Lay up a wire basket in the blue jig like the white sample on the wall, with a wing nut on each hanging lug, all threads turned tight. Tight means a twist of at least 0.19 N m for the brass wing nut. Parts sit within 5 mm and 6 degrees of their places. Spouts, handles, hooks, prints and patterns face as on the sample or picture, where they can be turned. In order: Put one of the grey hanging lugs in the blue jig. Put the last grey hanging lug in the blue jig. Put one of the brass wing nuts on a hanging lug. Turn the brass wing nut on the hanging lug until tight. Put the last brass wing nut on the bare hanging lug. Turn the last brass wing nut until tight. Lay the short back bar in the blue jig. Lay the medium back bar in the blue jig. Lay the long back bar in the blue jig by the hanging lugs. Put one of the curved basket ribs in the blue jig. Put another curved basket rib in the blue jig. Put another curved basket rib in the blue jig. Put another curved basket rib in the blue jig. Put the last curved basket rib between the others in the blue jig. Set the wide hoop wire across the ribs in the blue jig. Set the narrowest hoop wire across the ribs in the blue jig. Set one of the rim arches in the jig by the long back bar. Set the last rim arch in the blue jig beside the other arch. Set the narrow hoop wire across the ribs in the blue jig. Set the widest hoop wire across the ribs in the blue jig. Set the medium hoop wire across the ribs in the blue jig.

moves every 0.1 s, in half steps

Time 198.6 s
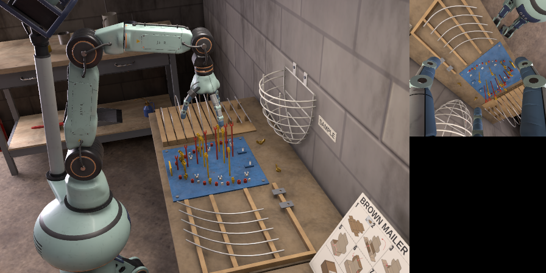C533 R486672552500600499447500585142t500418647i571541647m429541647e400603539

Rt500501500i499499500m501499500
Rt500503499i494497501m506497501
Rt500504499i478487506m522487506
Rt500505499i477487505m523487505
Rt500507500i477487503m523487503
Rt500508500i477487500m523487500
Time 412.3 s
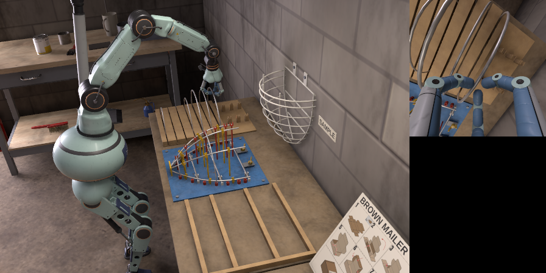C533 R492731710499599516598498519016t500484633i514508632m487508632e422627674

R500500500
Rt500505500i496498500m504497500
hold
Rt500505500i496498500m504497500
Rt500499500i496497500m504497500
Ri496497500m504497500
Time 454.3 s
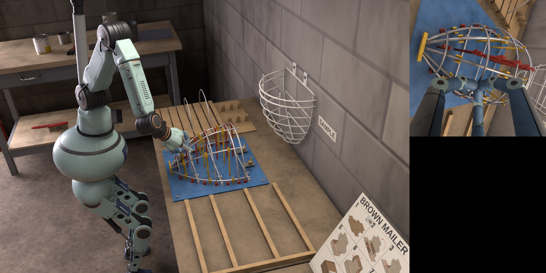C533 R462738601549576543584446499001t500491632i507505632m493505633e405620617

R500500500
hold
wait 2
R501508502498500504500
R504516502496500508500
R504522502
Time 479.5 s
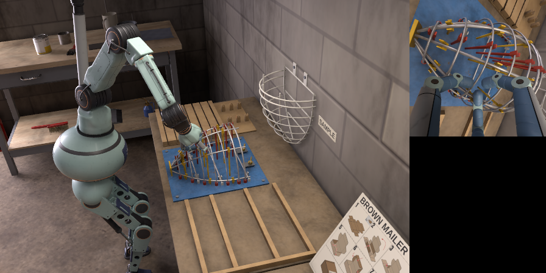C533 R473735600529586542593464508024t500479633i517510633m483510632e412624620

R485436513497500502500t500484501
R482424543494498505500
R474422570487498507500i503502500
R468430585486498508500
R463434596485498511500
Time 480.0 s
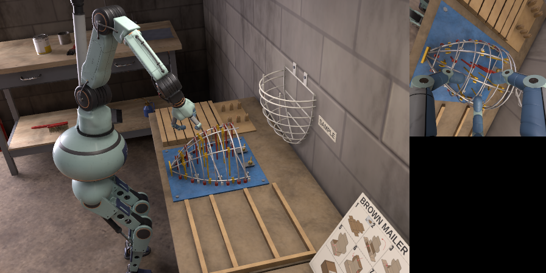C533 R466716616524591534595470512050t500467634i528517634m472517633e398610637

R462440597485496511500
R462444601485496511500
R461448603485498511500
R461452603485498511500
R460454605487496512500
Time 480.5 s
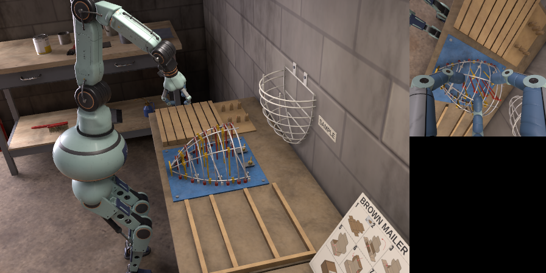C533 R455702643515597520596481518050t500467634i528517634m472517633e375602655

R460460608485496513500
R461470607484496512500
R468490589487496509500
R473508569491498509500
R487512539
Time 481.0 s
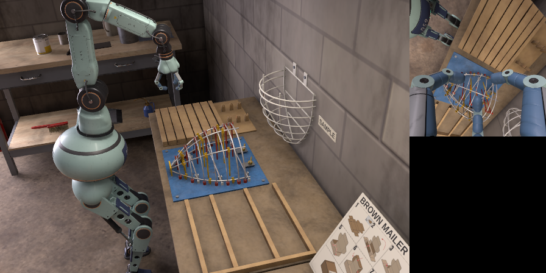C533 R447698665507599508597491522050t500467634i528517634m472517633e363601655

hold
hold
R500500500
hold
hold
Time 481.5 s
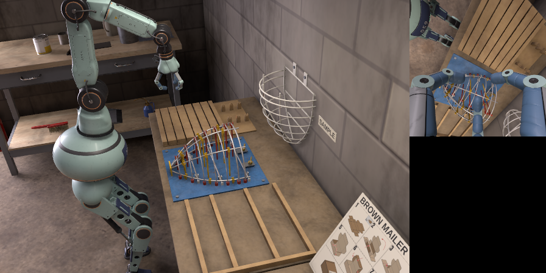C533 R446699666506599508597492522050t500467634i528517634m472517633e364601655

hold
hold
hold
hold
hold
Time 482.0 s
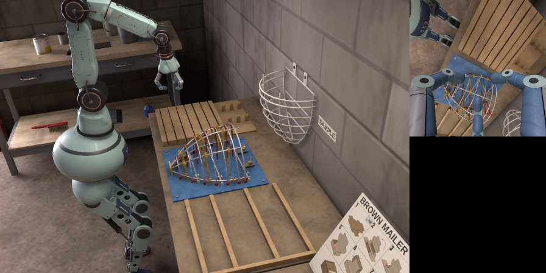C533 R446699666506599508597492522050t500467634i528517634m472517633e364601655

done
